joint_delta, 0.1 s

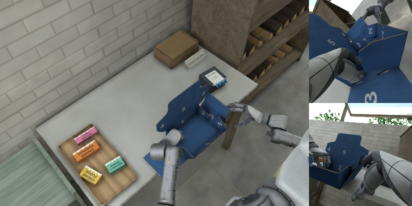R joints -20 29 -23 131 1 -13 39, 471 -187 875, 60 53 -60, 70 2 72, 97, tips 9 -5 134, 24 108 135, 7 107 135, -11 108 131. L joints 29 41 -38 110 72 -50 -34, 593 95 817, 19 -27 -94, -20 93 -31, 0, tips 19 -49 131, 25 -64 136, 6 -62 133, -11 -58 131. Torso joints 706. Base. Camera 81 634 2173, 46 -37 -81, -67 -74 -4

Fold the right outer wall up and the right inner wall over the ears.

R505446475503454473471500t500500500i501500500m500500500r500500500 L497496496492503503492500t499494498i498513496m500501500r500503499 B500500500
